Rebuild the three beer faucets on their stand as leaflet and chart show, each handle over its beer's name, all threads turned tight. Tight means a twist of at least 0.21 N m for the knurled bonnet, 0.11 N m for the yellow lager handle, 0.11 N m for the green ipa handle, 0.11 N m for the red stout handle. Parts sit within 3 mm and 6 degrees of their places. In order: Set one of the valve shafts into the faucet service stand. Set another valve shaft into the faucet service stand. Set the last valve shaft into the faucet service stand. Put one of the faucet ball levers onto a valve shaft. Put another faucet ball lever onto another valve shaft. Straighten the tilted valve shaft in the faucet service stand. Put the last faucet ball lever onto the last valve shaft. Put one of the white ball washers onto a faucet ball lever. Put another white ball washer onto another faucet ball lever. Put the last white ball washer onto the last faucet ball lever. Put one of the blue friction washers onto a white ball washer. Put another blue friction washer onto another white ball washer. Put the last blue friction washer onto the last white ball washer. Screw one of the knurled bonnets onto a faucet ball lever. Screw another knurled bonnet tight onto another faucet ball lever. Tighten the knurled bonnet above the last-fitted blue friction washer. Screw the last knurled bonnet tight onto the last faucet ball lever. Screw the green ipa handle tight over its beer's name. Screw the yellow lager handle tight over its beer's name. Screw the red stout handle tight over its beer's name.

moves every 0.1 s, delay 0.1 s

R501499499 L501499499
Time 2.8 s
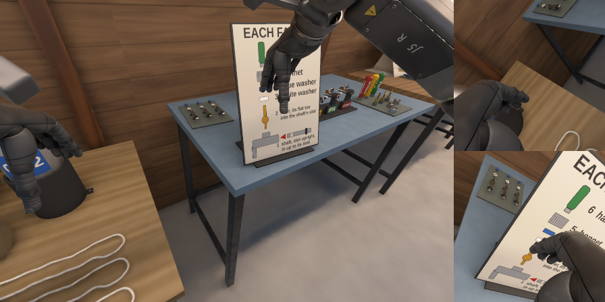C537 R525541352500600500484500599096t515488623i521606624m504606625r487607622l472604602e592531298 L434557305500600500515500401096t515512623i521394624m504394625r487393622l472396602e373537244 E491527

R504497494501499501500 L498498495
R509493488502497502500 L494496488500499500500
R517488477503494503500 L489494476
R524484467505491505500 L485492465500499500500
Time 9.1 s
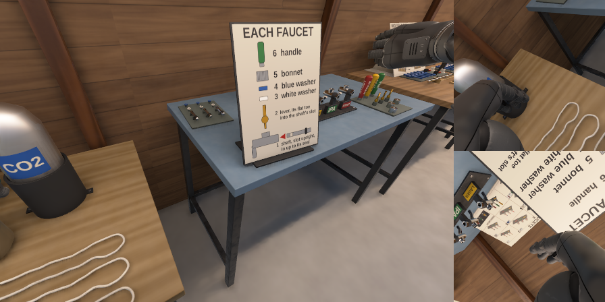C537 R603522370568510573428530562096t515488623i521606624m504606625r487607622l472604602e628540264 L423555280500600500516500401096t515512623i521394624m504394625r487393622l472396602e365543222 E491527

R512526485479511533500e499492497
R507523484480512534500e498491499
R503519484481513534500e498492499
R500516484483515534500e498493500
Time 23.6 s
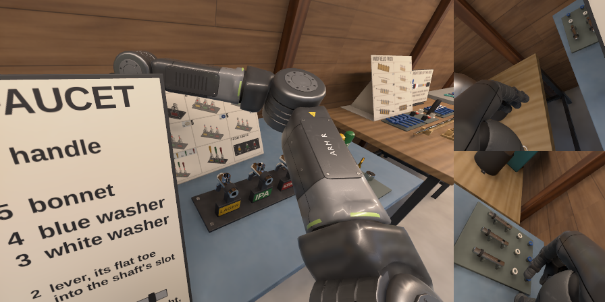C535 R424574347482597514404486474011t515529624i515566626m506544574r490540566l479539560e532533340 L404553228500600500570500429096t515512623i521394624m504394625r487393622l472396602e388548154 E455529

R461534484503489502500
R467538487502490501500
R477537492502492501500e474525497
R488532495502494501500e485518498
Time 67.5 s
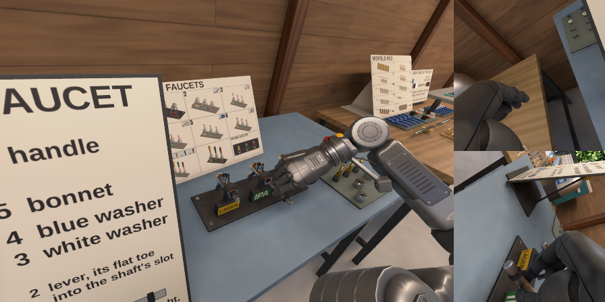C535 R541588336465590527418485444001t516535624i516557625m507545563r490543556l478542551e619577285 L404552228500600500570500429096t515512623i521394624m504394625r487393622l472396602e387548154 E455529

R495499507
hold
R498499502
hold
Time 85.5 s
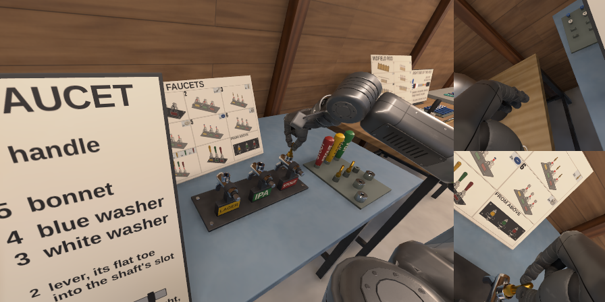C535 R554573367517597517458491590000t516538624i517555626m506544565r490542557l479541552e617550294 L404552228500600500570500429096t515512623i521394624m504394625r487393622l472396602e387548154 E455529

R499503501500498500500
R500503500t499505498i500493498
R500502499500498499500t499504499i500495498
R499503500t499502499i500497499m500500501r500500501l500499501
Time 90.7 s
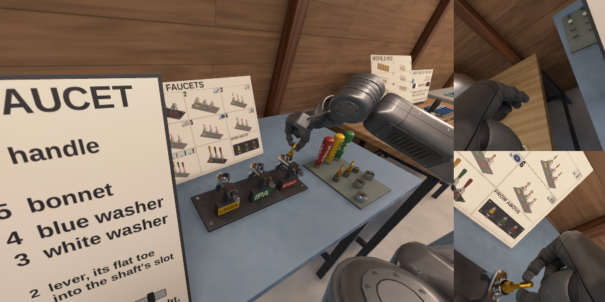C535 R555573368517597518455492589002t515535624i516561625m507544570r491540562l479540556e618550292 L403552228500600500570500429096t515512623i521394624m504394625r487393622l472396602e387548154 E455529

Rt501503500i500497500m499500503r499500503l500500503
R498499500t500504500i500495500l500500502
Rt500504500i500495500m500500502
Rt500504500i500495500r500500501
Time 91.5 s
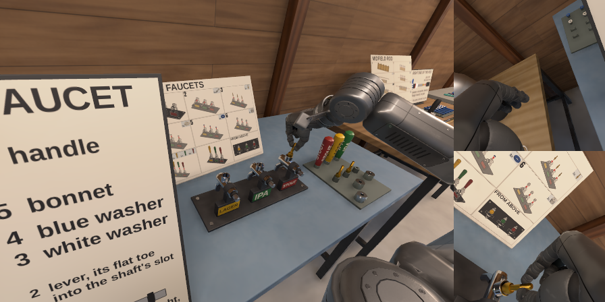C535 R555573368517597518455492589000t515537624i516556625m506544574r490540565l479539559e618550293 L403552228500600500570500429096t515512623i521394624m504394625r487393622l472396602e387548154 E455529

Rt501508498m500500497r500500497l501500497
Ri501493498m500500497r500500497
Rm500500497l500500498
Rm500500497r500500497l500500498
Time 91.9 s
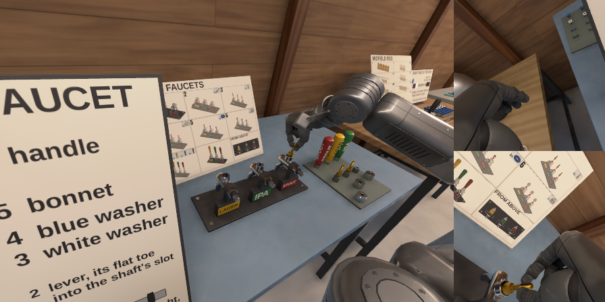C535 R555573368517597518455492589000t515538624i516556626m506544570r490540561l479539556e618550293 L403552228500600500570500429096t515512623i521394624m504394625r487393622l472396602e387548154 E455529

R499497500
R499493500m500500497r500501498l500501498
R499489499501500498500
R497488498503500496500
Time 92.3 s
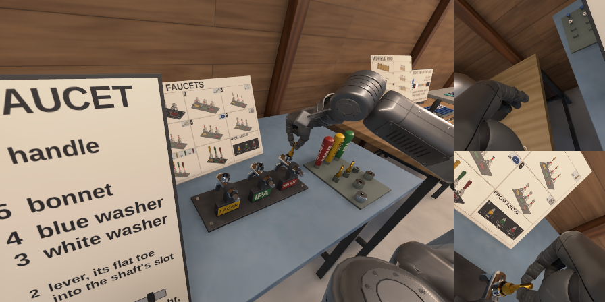C535 R555572368517597518455492589000t515538624i516556626m507544566r490540559l478540553e618550293 L403552228500600500570500429096t515512623i521394624m504394625r487393622l472396602e387548154 E455529

R495489497505500493500m500501499r500502499l500501499
R494491497506500491500
R495493498505500492500
hold
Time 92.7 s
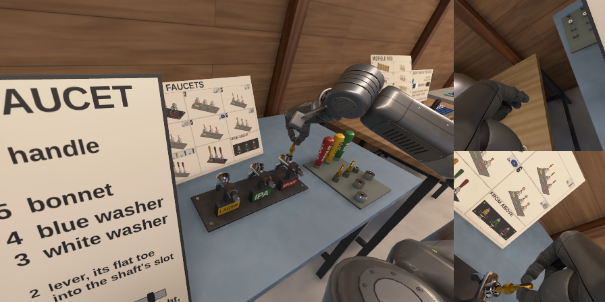C535 R554568367526593524454490588000t515538624i516556626m507545565r490542557l478541552e616550296 L403552228500600500570500429096t515512623i521394624m504394625r487393622l472396602e387548154 E455529

R499498500500500498500
hold
hold
hold
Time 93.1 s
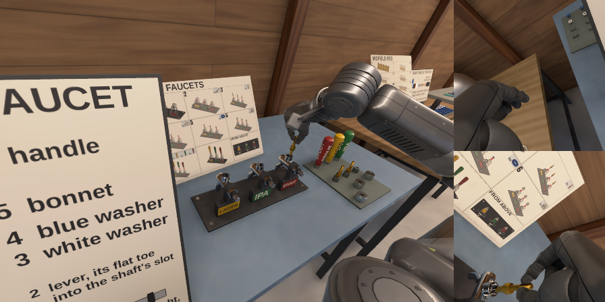C535 R554567367529593525454491588000t515538624i516556626m507545565r490542557l478541552e616549297 L403552228500600500570500429096t515512623i521394624m504394625r487393622l472396602e387548154 E455529

hold
R499499500500497500500e501504499
R499500500500493500500
R499501500500490500500
R499502499499489500500
R499503499499489500500
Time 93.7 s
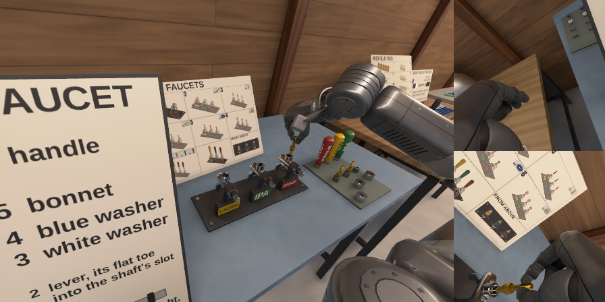C535 R554567367527593527447491585000t515538624i516556626m507545565r490542557l478541552e617550295 L404552228500600500570500429096t515512623i521394624m504394625r487393622l472396602e387548154 E455529

R499505500499491500500
R500506500500494500500
R499508500500497500500
R499508500
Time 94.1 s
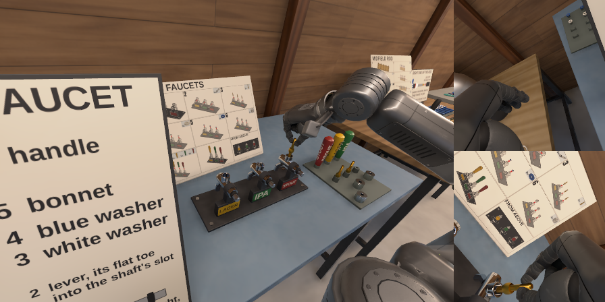C535 R553569367523593529437492578000t515538624i516556626m507545565r490542557l478541552e618551292 L403552228500600500570500429096t515512623i521394624m504394625r487393622l472396602e387548154 E455529

R499508500
hold
hold
R499500500
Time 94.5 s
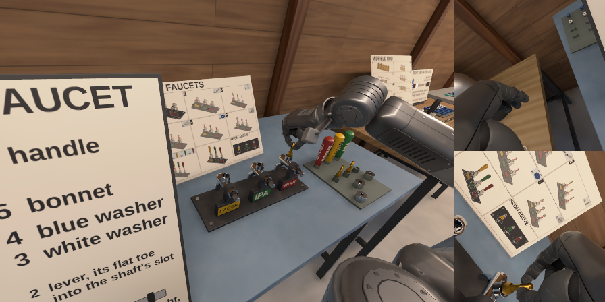C535 R553572367523593529437492577000t515538624i516556626m507545565r490542557l478541552e619551291 L404552228500600500570500429096t515512623i521394624m504394625r487393622l472396602e387548154 E455529

hold
hold
hold
R499500500500496500500
R499501500500493500500
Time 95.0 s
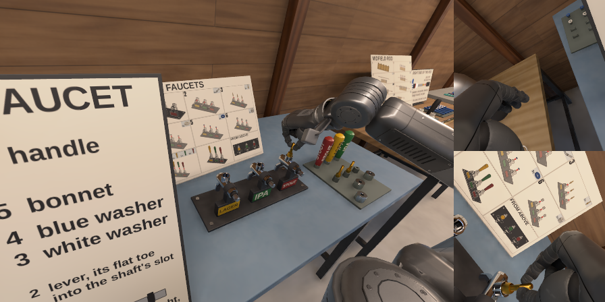C535 R553573367523593529437491577000t515538624i516556626m507545565r490542557l478541552e619551291 L404552228500600500570500429096t515512623i521394624m504394625r487393622l472396602e387548154 E455529

R499501500500501500500
R499501501500510500500
R499501501499504500500
R499502500499493500500
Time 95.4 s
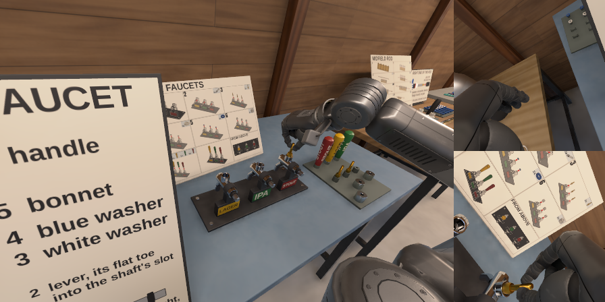C535 R553573367523593529438491578000t515538624i516556626m507545565r490542557l478541552e618550291 L403552228500600500570500429096t515512623i521394624m504394625r487393622l472396602e387548154 E455529

R500501500500497500500
R499501500501507500500
R499500500500507500500
R498500500500499500500
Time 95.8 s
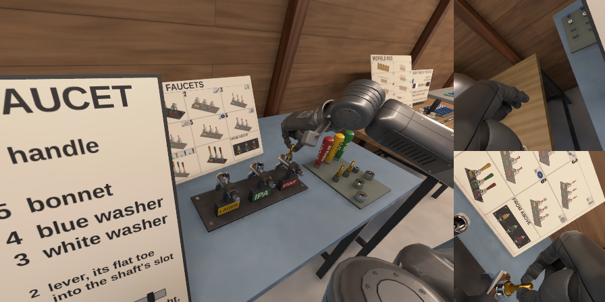C535 R553574367523593529438492578000t515538624i516556626m507545565r490542557l478541552e618550290 L403552228500600500570500429096t515512623i521394624m504394625r487393622l472396602e387548154 E455529

R499501500500495500500
R500502500
R500502500
R499502500500499500500
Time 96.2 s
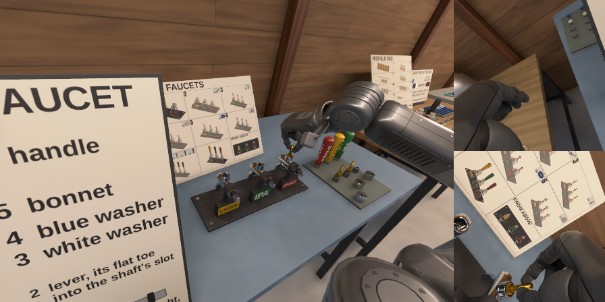C535 R553575367522593529436491576000t515538624i516556626m507545565r490542557l478541552e619550290 L404552228500600500570500429096t515512623i521394624m504394625r487393622l472396602e387548154 E455529

R499501500500494500500
R500500499500487500500e503505492
R501500499500484500500
R500500499500485500500
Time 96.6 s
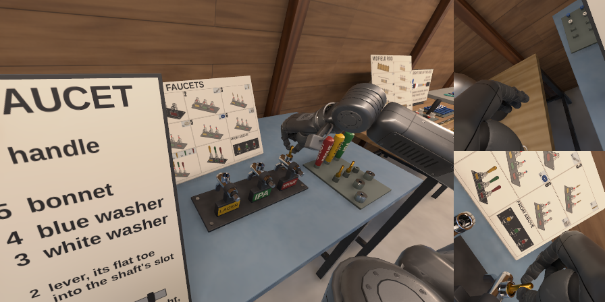C535 R554575367520593531430492571000t515538624i516556626m507545565r490542557l478541552e620551288 L404552228500600500570500429096t515512623i521394624m504394625r487393622l472396602e387548154 E455529

R499500500500495500500
R499500501500506500500
R498500501500512500500t501505498i501495498
R498499501500512500500t501503499i501497499m500500501r500500501l500500501
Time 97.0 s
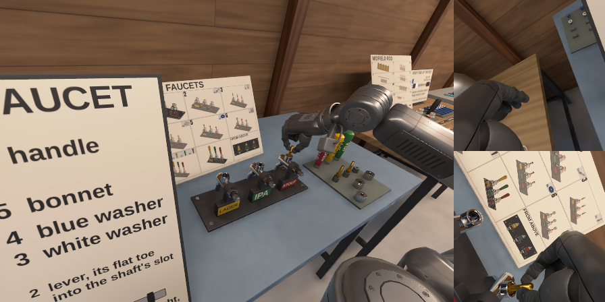C535 R553576367517593533424491565000t515538624i516556626m507545565r490542557l478541552e620551287 L403552228500600500570500429096t515512623i521394624m504394625r487393622l472396602e387548154 E455529

R498499501500508500500t500501500i500499500m500500501r500500501l500500501
Rt500499500i499500500m500500499r500500499l500500499
R499500500t500499500i500501500m500500499r500500499l500500499
Rt500498500i500502500
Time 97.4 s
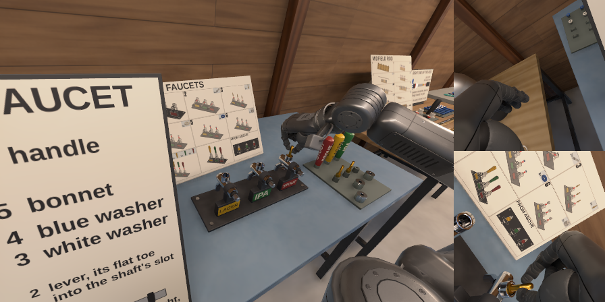C535 R553575367521593530432491573000t515537624i516557626m507545565r490542558l478541553e619550288 L404552228500600500570500429096t515512623i521394624m504394625r487393622l472396602e387548154 E455529

Rt500498500i499503500
Rt500495500i499506500m500500502r500500502l500500501
Rm500498504r500500503
Rm500499503r500499503l501498503
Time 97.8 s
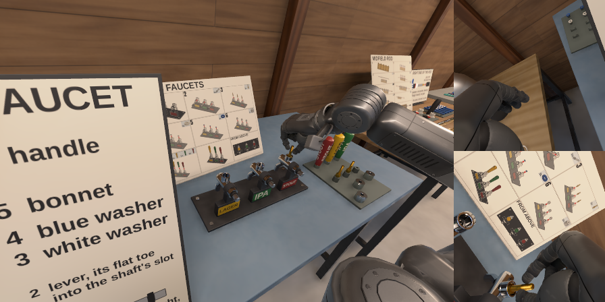C535 R553576367521593530432491573004t515534624i516560626m507545565r490542558l478541552e619550288 L404552228500600500570500429096t515512623i521394624m504394625r487393622l472396602e387548154 E455529

Ri500501500m500500502l501499503
Rm500500502r500500502
Rr500500502l500500502
R499499500m500500502
Rm500500502r499500502l500500502
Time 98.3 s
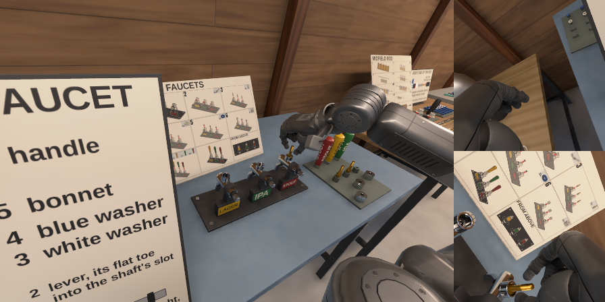C535 R553576367521593530432491573007t515531624i515563626m507544570r490541562l478540556e619550288 L404552228500600500570500429096t515512623i521394624m504394625r487393622l472396602e387548154 E455529

Rm500500502
Rm499500502r500500502l500500502
Rm499500502r500500502
Rm500500502
R499500500r500499501l501499501
Rm500500501
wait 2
R500490500
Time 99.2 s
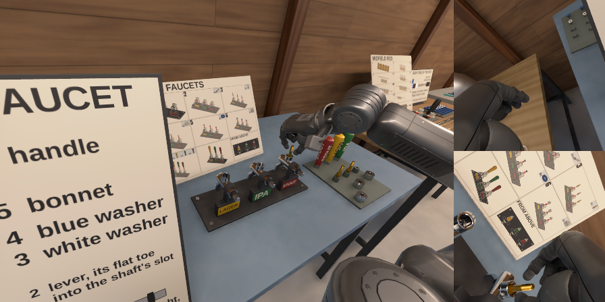C535 R553576367521593530432491573007t515531624i515563626m506543574r490540566l479539560e619550288 L404552228500600500570500429096t515512623i521394624m504394625r487393622l472396602e387548154 E455529

R501480501t500501500i500499500e498503507
R510472504499497500500
R522472507497493501500
R540482511495490502500
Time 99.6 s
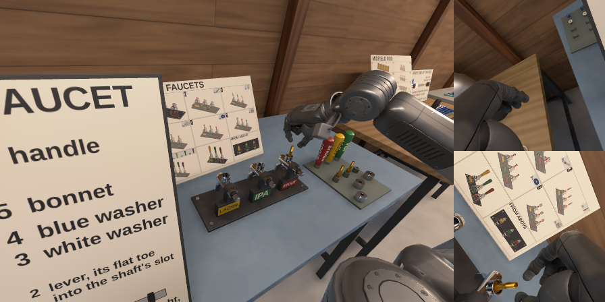C535 R556568368520593530430492571006t515532624i515562626m506543574r490540566l479539560e619551290 L404552228500600500570500429096t515512623i521394624m504394625r487393622l472396602e387548154 E455529

R552496513495488503500
R559506513495486503500e504514489
R560509512495484503500
R559510511495483503500
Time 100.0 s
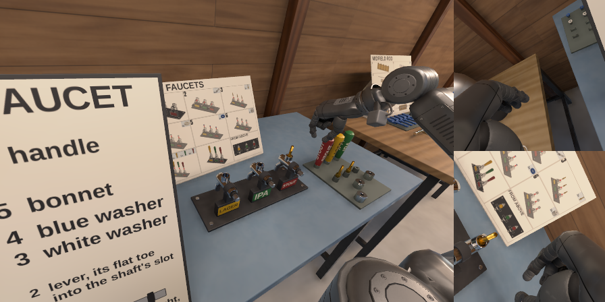C535 R576567373511596526419493559006t515532624i515562626m506543574r490540566l479539560e620554285 L404552228500600500570500429096t515512623i521394624m504394625r487393622l472396602e387548154 E455529

R558511511496483503500
R558512510497483502500
R557515510497483501500
R554522510497483501500
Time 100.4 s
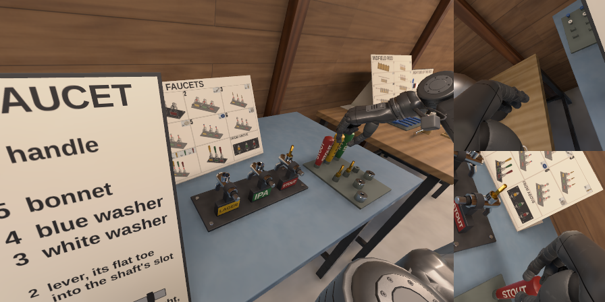C535 R599572377501597523408492539006t515532624i515562626m506543574r490540566l479539560e619557289 L404552228500600500570500429096t515512623i521394624m504394625r487393622l472396602e387548154 E455529

R546529509497484501500
R531534507498488500500
R516532504499493499500
R506520501
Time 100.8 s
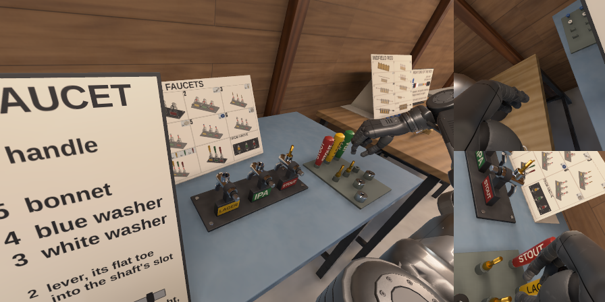C535 R615584380494598519403490521006t515532624i516562626m506543574r490540566l479539560e614557301 L404552228500600500570500429096t515512623i521394624m504394625r487393622l472396602e387547154 E455529

hold
hold
hold
hold
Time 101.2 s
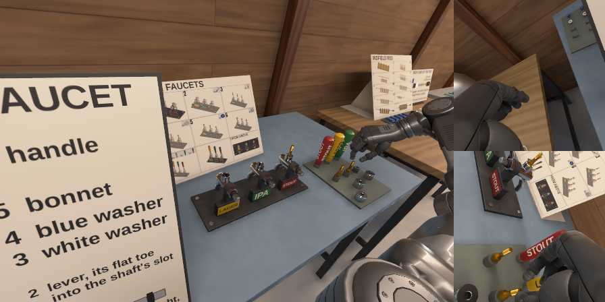C535 R617587380495598519402491520006t515532624i516562626m506543574r490540566l479539560e614558302 L403552228500600500570500429096t515512623i521394624m504394625r487393622l472396602e387548154 E455529

R500503503
R500507504
R500510503
R499510501
R499510500
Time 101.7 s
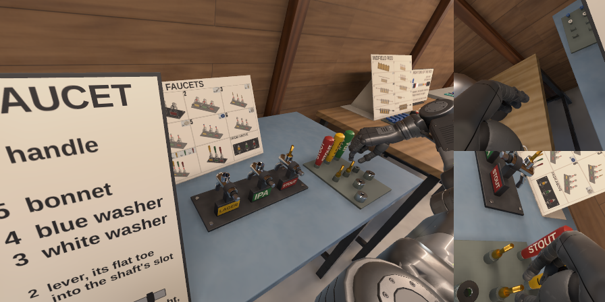C535 R617590381495598519402491520006t515532624i516562626m506543574r490540566l479539560e613558303 L404552228500600500570500429096t515512623i521394624m504394625r487393622l472396602e387548154 E455529

R499509500
hold
R499501500
hold
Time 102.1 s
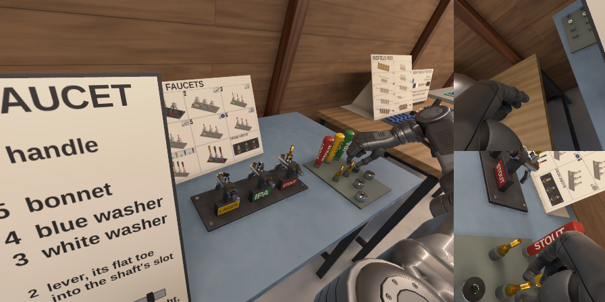C535 R617594381495598519402491520006t515532624i516562626m506543574r490540566l479539560e613559303 L403552228500600500570500429096t515512623i521394624m504394625r487393622l472396602e387548154 E455529

Rt500505500i500493500
hold
Rt500505500i501492499
Rt500504500i501493499
Rt500501499i500496499
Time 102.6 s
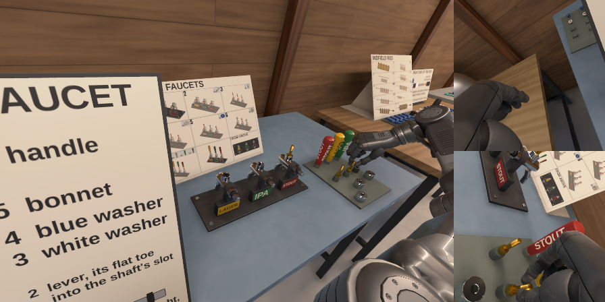C535 R617594381495598519402491520000t515536624i516556626m506543574r490540566l479539560e613559303 L403552228500600500570500429096t515512623i521394624m504394625r487393622l472396602e387548154 E455529

Rt501506498i501493498m500500498r500500499l500500498
Ri501493497m500500497r500500497
Rt501508498i501493498m500500497l501500497
Rm500500497r500500497
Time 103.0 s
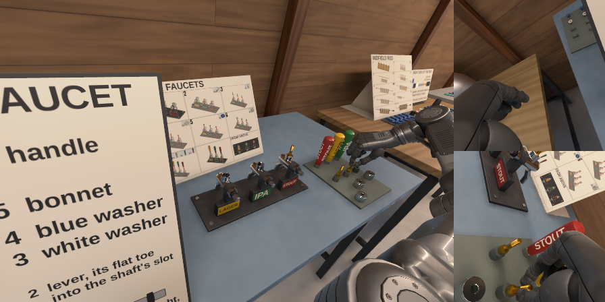C535 R617594381495598519402491520000t515536624i516554626m506543573r490540564l479539558e613559303 L404552228500600500570500429096t515512623i521394624m504394625r487393622l472396602e387548154 E455529

Rm500500497r500500497l501501497
Rm500500497
R499498500m500500497r500501498l500501498
R499493500
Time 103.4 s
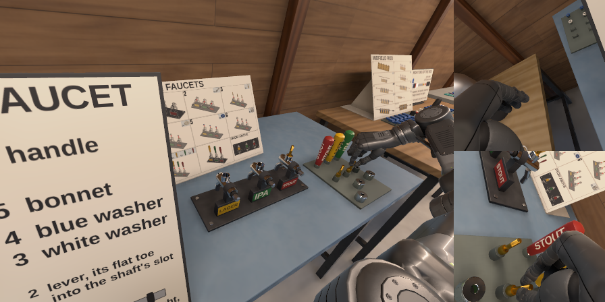C535 R617594381495598519402491520000t515537624i516554626m506544569r490540561l479540555e613559303 L404552228500600500570500429096t515512623i521394624m504394625r487393622l472396602e387548154 E455529

R498488500m500501498r500501498l500501499
R498484499
R498482499
R495474497
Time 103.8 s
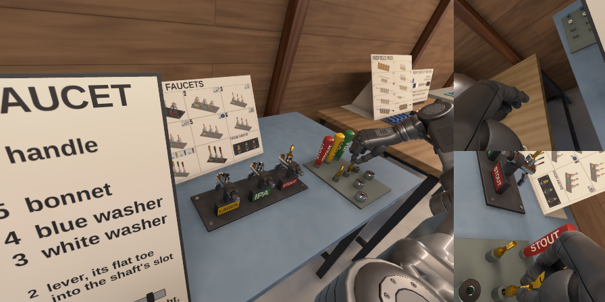C535 R617590381495598519402491520000t515537624i516554626m506544566r490541559l479541553e613558303 L403552228500600500570500429096t515512623i521394624m504394625r487393622l472396602e387548154 E455529

R490466494
R479460486500499499500
R470460478
R461464472500498498500
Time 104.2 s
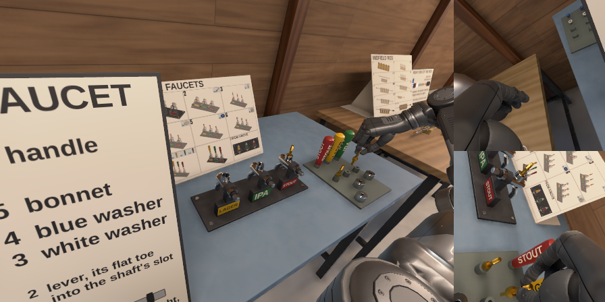C535 R613578378495598519402492519000t515537624i516554626m506545566r490541559l479541553e614556301 L403552228500600500570500429096t515512623i521394624m504394625r487393622l472396602e387548154 E455529

R457470470i501492497m500500499r500501499l500500499
R452477471500498499500
R450481471500498499500t501508498
R447486471500498499500t501507498
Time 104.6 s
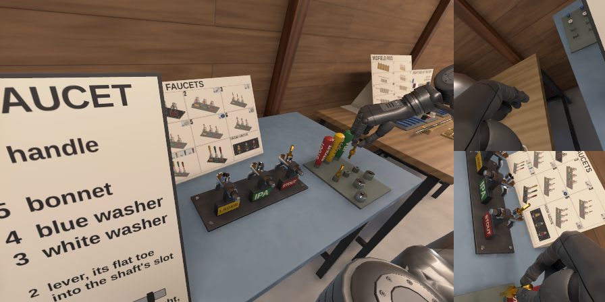C535 R598566367498598519402494517000t515537624i516554626m506545565r490542558l478541553e619556291 L404552228500600500570500429096t515512623i521394624m504394625r487393622l472396602e387548154 E455529

R446490473500498500500
R444493476
R442495479
R441496484
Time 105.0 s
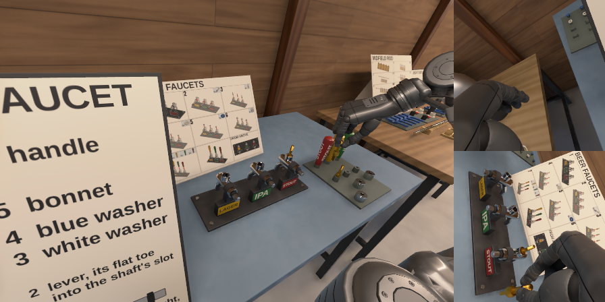C535 R577562356499598520401496515000t515537624i516554626m506545565r490542558l478541552e620557286 L404552228500600500570500429096t515512623i521394624m504394625r487393622l472396602e387547154 E455529

R440497489
R439497495499501502500
R439498499499502503500
R440500504499503504500
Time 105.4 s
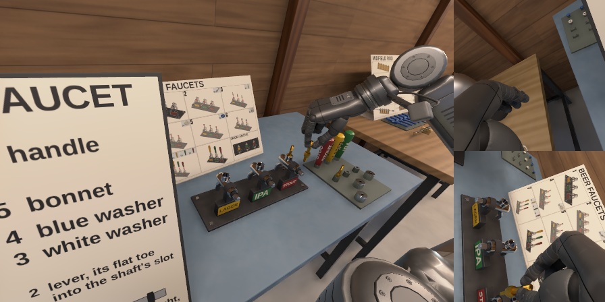C535 R554561351499598519401495515000t515537624i516554626m506545565r490542558l478541552e619555291 L404552228500600500570500429096t515512623i521394624m504394625r487393622l472396602e387547154 E455529

R444504507
R458513507500502503500
R473519504
R488515502
